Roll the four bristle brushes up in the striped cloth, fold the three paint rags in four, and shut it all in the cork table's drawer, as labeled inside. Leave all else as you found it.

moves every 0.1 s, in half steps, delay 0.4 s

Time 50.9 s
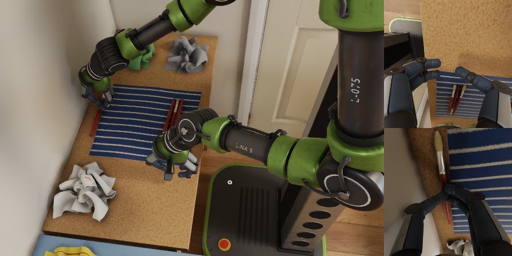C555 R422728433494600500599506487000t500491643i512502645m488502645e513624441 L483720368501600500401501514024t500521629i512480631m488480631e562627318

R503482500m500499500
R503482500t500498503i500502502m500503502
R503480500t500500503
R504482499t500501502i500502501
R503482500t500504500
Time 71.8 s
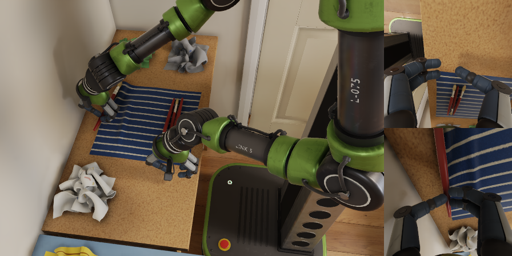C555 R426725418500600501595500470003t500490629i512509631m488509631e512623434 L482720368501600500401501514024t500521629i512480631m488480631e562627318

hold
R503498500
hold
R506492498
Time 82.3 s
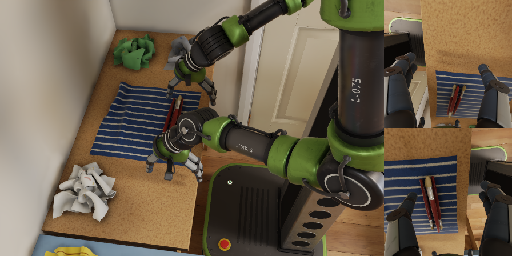C555 R494722433500600500599500487112t500434646i512563647m488564647e582626459 L483720369500600500401500513112t500565646i512436647m488437647e561627318

Rt500512500i500488500m500488500 L509504533t500488500i500513500m500513500
Rt500512500i500488500m500489500 L507502534t500489500i500512500m500512500
R499502498t500512500i500488500m500488500 L507502534t500488500i500512500m500512500
Rt500512500i500488500m500488500 L507504534t500488500i500512500m500512500
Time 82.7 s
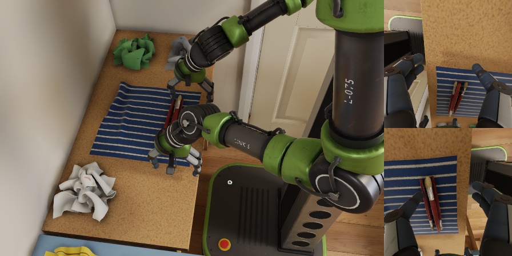C555 R494722433500600500599500486090t500445646i512551647m488553647e582626459 L484721372501600500401500514090t500555646i512448646m488447647e559627318

Rt500512500i500488500m500488500 L510504535t500488500i500512500m500512500
Rt500512500i500488500m500488500 L509504533t500488500i500512500m500512500
Rt500512500i500488500m500488500 L509504533t500488500i500512500m500512500
R502502499t500512500i500489500m500488500 L507504534t500488500i500511500m500512500
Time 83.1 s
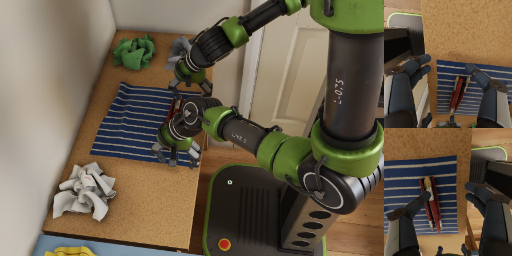C555 R494723433500600500599500486059t500461646i512536647m488538647e582626459 L485721379500600500401500514058t500539646i512464646m488463647e554628318

Rt500506500i500495500m500495500 L508504536t500496499i500502500m500503500
Rt500505500i500496500m500494500 L507502534t500497500i500502500m500503500
Rt500503499i500497499m500497499 L509502533t500498499i500502499
R499502498t500506498i500495499m500495499 L507502534t500494499i500505499m500505499
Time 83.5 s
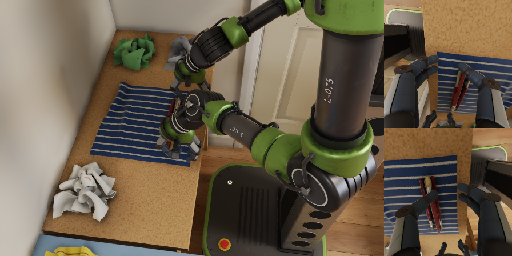C555 R494723433500600500599500486031t500475646i512522647m488524647e582626459 L486722384500600500401500514030t500524646i512477647m488477647e550629319

Rt500502500i500499500m500499500 L509504533t500499500i500501500m500501500
Rt500504499i500497499m500497499 L509504533t500497499i500502500m500503499
Rt500498501i500501500m500500501 L508504529t500500501i500501501m500501501
L506502523t500498500i500501500m500502500
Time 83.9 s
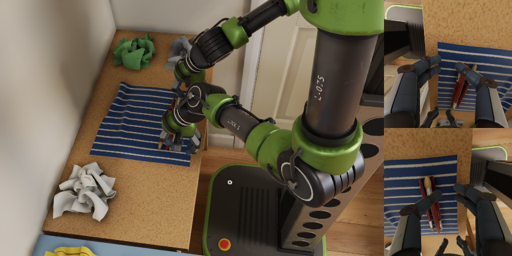C555 R494723433500600500599500486022t500480645i512518646m488519646e581626459 L487723389500600500401500514025t500521645i512479646m488479647e547630321

R502504499i500502501 L503504515t500496499i500503499m500503499
R502506499 L502506506t500501500i500501500m500500499
R502512499 L501510502i500500501m500499500
R500514500 L502514499i500499501
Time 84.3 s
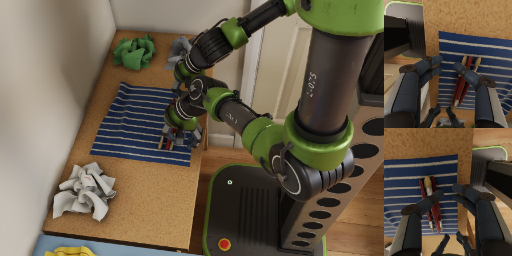C555 R493723433500600500599500487017t500483645i512516646m488518646e581626459 L488723394501600500401501513020t500519645i512482646m488482647e544631324

R500518500 L500516500
R500518500 L502518499
R503518500 L502518499
R502518499 L502518499
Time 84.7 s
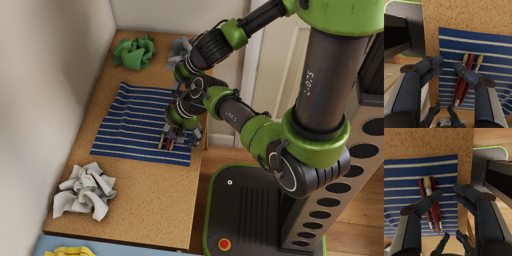C555 R493725433500600500599500486020t500481645i512518647m488518647e581627459 L489725396501600500401501514019t500519645i512482647m488483646e543631325

R502514499 L500516500
R500512500 L500512500
hold
hold
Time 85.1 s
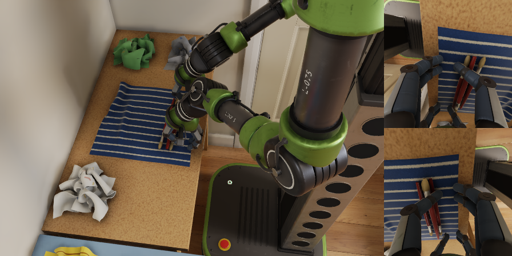C555 R494728433500600500599500486020t500481645i512518647m488518647e579627459 L489727395501600500401501514020t500519645i512482647m488482646e543631326

hold
hold
hold
R502500499
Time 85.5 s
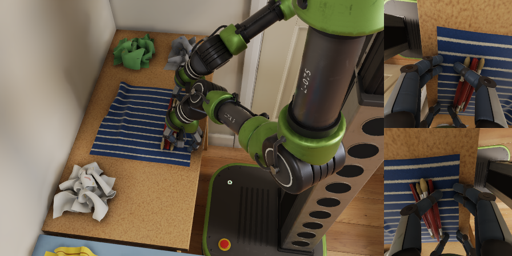C555 R493729433500600500599500487020t500481645i512518647m488518647e578627458 L489729395501600500401501514020t500519645i512482647m488482646e542631327

R502502499 L502502499
R502504499
R502504499
R502504499 L501502502
R502506499
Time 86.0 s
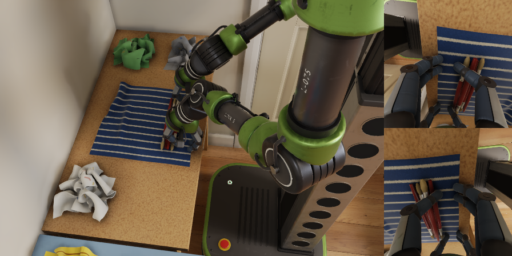C555 R493730433500600500599500486020t500481645i512518647m488518647e578628458 L489729396501600500401501514020t500519645i512482647m488482646e542631327

R500504500
Rm500501500 L500502500
R500502500
hold
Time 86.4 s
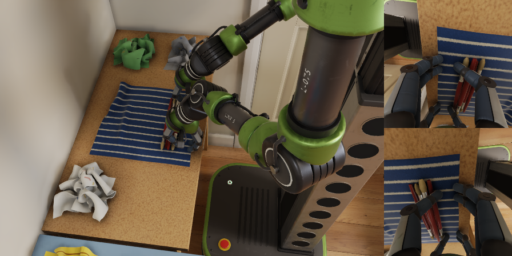C555 R494730433500600500599500487020t500481645i512518647m488518647e578628458 L489730395501600500401501514020t500519645i512482647m488482646e542631327

Li500499500
L500502500
Lt500500501
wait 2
Ri500501500
L502504499
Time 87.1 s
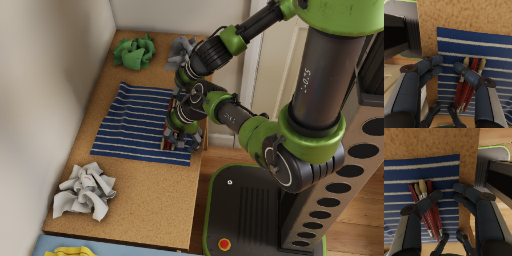C555 R494730433500600500599500487020t500481645i512518647m488518647e578628458 L489730396501600500401501514020t500519645i512482646m488482646e542631328

hold
Rt500504500i500496500m500496500 Lt500496500i500504500m500503500
R500504500t500505500m500495500 Lt500495500m500504500
Ri500495500 L502502499i500505500
R500504500t500505500i500495500m500497500 Lt500500499i500505500m500505500
R500502500t500505500i500495500m500499500 Li500505500m500504500
Rt500505500i500497500 L502504499i500505500m500504500
Rt500505500i500499500 Li500505500m500505500
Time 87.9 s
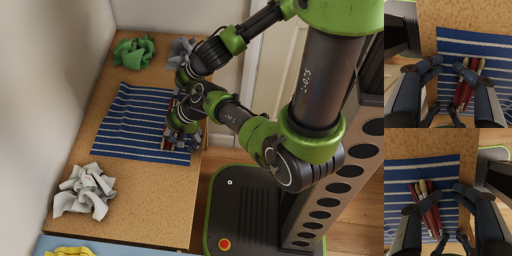C555 R494730433500600500599500487018t500483646i512517647m488517647e578628458 L488730396500600500401500514017t500518646i512484647m488484646e542631328

Rt500505500 Li500506500m500505500
Rt500505500 Li500501500m500505500
Rt500505500 Lt500501500i500500499m500505500
Rt500505500 Li500500499m500505500
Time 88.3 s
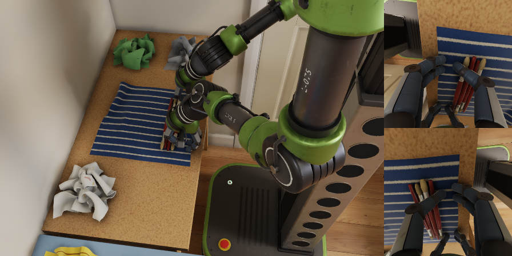C555 R494730433500600500599500486010t500489646i512515647m488516647e578628458 L489730396500600500401500513013t500518645i512488647m488488646e542631328

Rt500503499i500496499m500497499 Lm500505500
Rt500508496i500491497m500491497 Lt500499500i500502500m500503499
Rt500513492i500486495m500487495 Lt500492498i500507498m500507497
Rt500513493i500486495m500488496 Lt500486495i500511496m500512494
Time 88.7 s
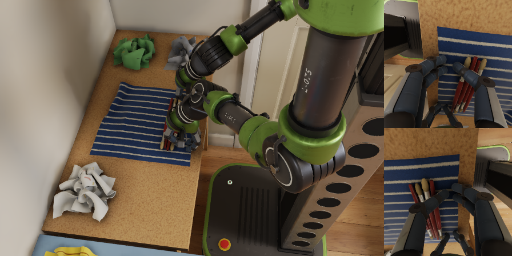C555 R494730433500600500599500486005t500494646i512516647m488516647e578628458 L489730396501600500401501513010t500518645i512488647m488493647e542631328

L497502500t500497501i500504501m500501500
R500502500 Lt500500502i500502501
R500504500i500491497m500492497 Lt500501503i500501502
L503502498t500498501i500503501
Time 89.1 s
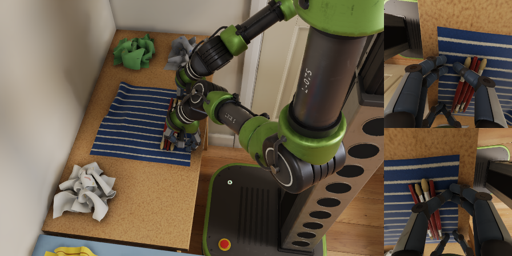C555 R494730433500600500599500486000t500502642i512509645m488509645e578628458 L489730396501600500401501514004t500514644i512492646m488496646e542631328

R500506500 Lt500497501i500504501
R500504500t500509495 Lt500495500
Rm500492497 Lt500497499i500503499m500502500
Lt500491496i500508496m500508497
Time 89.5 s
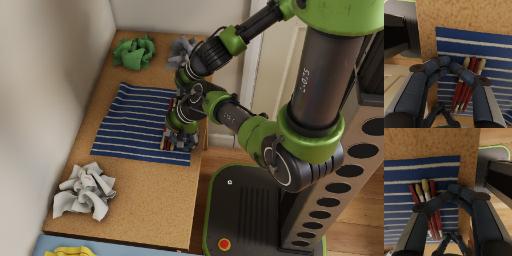C555 R493731433500600500599500486000t500503642i512508645m488509645e578628458 L488730396501600500401501514000t500511645i512496646m488497646e542631328

Lt500486493i500512494m500513495
Lt500485492i500513493m500513494
R500502500
Li500512494
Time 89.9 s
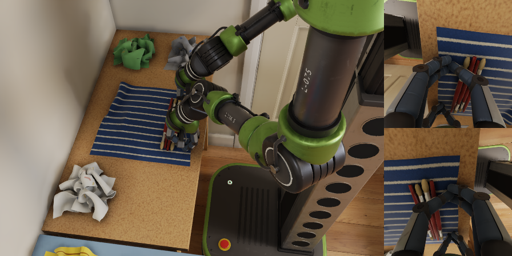C555 R494731433500600500599500486000t500503642i512508645m488508645e578628458 L489730396500600500401500513000t500509646i512498647m488496647e542631328

Lt500488494
R500504500
hold
hold
hold
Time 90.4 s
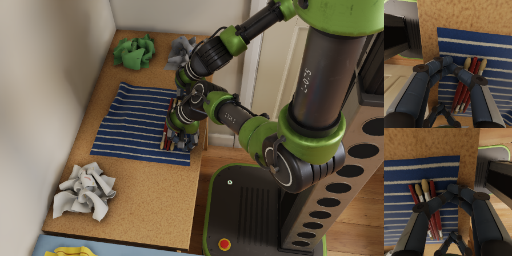C555 R494731433500600500599500486000t500503642i512508645m488508645e578628458 L489730396501600500401501514000t500505644i512500646m488500646e542631328

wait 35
R502502499 L502502499
R506502498 L504502499
R509502499 L509502499
R512502499 L510502497
R513504498i500492497 L513502498
R516502498 L515502497
R518502497 L517502496
R519504499 L517502496
R516504498 L515502497
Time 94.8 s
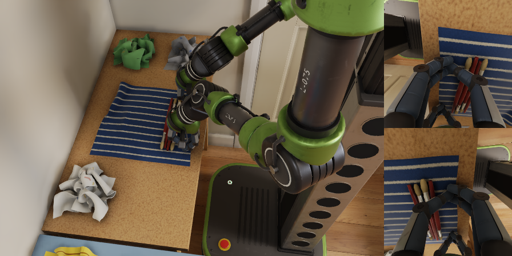C555 R494731433500600500599500487000t500502642i512507645m488508645e578627458 L490730396501600500401500514000t500505644i512501645m488501645e542631327

R514502500 L515502497
R514504500 L512504496
hold
R510504500
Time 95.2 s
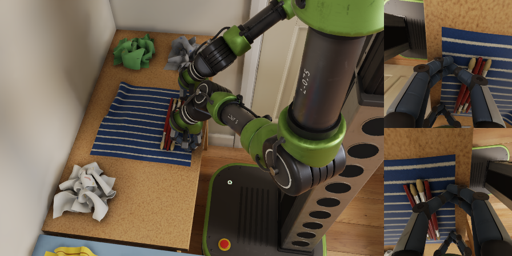C555 R496731432500600500599500487000t500502642i512506645m488508644e579627460 L492730395500600500401500513000t500505644i512501645m488501645e542631326

hold
hold
hold
R510484503502500503500 L507484495501500504500t500488494i500509495m500508495
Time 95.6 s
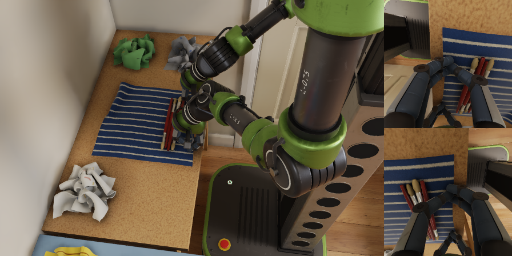C555 R498731432500600500599500487000t500502642i512506645m488507644e580627461 L493730395500600500401500514000t500505644i512501645m488501645e542631325

R512468506503500508500t500497500i500503500m500503500 L510468490500500510500t500500498i500497499m500496499
R521458509503500518500t500478503i500521502m500521502 L516458484501500519500t500522502i500478502m500478502
R526460513503500525500t500459504i500527502m500532502 L521462478503500525500t500537502i500459501m500465502
R524472513503500522500i500532501m500529502 L518474480502500520500t500535502m500462501
Rt500472500m500520500 L512486489502500513500t500522500i500473500m500473500
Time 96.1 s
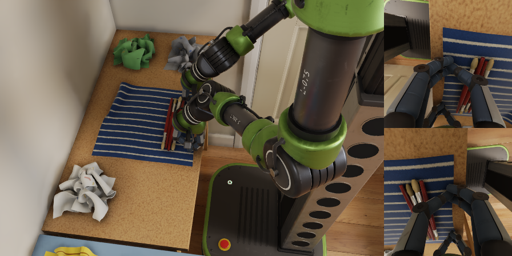C555 R498730432500600500599500487000t500502642i512507645m488508645e580626461 L493730395500600500401500513000t500505644i512501645m488501645e542631325

R504494502 L503494498i500488499
hold
hold
hold
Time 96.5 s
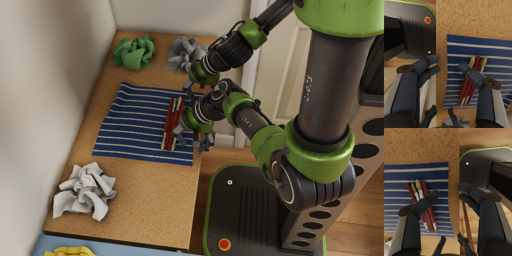C555 R502724434489599502598511487046t500470647i512531647m488533647e586623469 L496724392489599501402489513048t500535646i512469647m488471647e543630317

hold
hold
R497500500 L497500500 B499500500
R496500501 L494500499 B498500500
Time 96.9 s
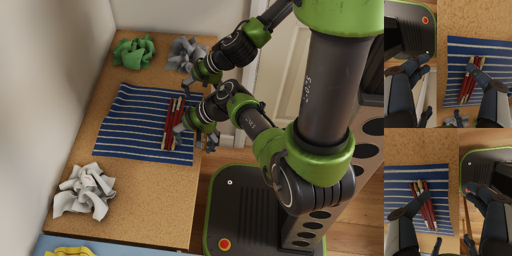C555 R502723434486599502598514487069t500456646i512542646m488543647e586622470 L496723392486599502402486513069t500544646i512458647m488458647e543629316

R491500501 L490500500 B496500500
R488500501 L488500501 B494500500
R484498502 L484500502 B492500500
R480498502 L481498504 B491500500
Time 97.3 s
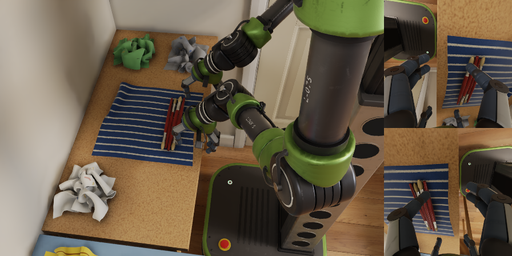C555 R502724435486599502598514487070t500456646i512543646m488543647e586622470 L496723392486599502402486513070t500544646i512457647m488457647e543629316

R475498503 L475498503 B490500500
R471500504 L472498505 B488500500
R468500503 L468500503 B487500500
R465500505 L466500504 B486500500
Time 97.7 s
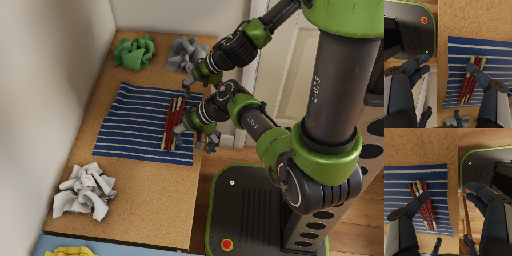C555 R502724434487599502598514487070t500456646i512543646m488543647e589623468 L497724392487599502402487513070t500544646i512457647m488457647e546630317

R462498505 L463500504 B486500500
R460500506 L459500504 B485500500
R459498504 L457500506 B484500500
R457498506 L457498506 B483500500
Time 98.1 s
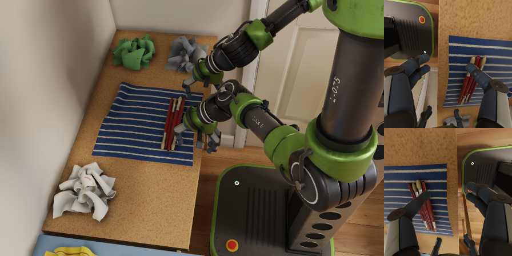C555 R503724434486599502598514487070t500456646i512543646m488543647e593624463 L497723392487599502402487513070t500544646i512457647m488457647e551630318

R457498506 L459498504 B483500500
R457500506 L457498506 B483500500
R457500506 L457500506 B484500500
R456500507 L457500506 B484500500
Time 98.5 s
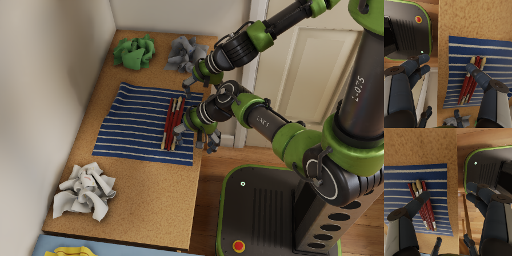C555 R503724434487599502598514487070t500456646i512543646m488543647e596626457 L497724392487599502402487513070t500544646i512457647m488457647e558631321

R457500506 L457500506 B484500500
R459498504 L459500504 B485500500
R463498504 L462498505 B486500500
R465498505 L465498505 B487500500
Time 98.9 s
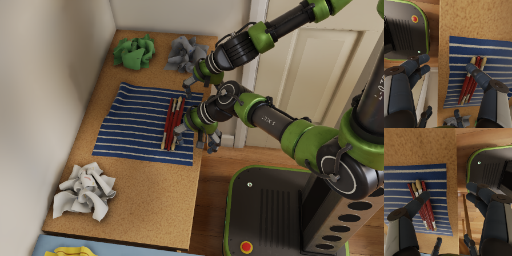C555 R503724434486599502598514487070t500456646i512543646m488543647e599628452 L497724392487599502402486513070t500544646i512457647m488457647e564631324

R469500505 L468500503 B488500500
R471498504 L471500504 B489500500
R473498504 L475500503 B491500500
R478500503 L480498502 B492500500
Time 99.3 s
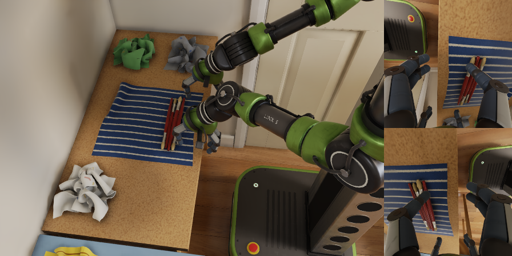C555 R503724434486599502598514487070t500456646i512543646m488543647e601629449 L497724392487599502402487513070t500544646i512457647m488457647e569632328

R482500503 L482498503 B494500500
R486500500 L487498502 B495500500
L491500501
L494500499
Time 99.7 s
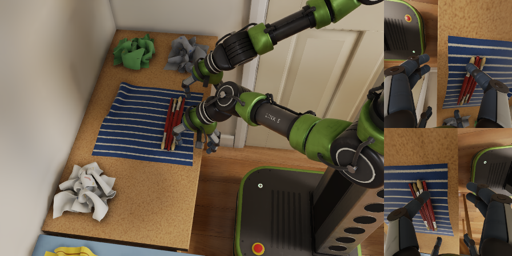C555 R502724435486599502598514487070t500456646i512543646m488543647e602630446 L496724392486599502402486513070t500544646i512457647m488457647e572632330

hold
hold
R500498500
hold
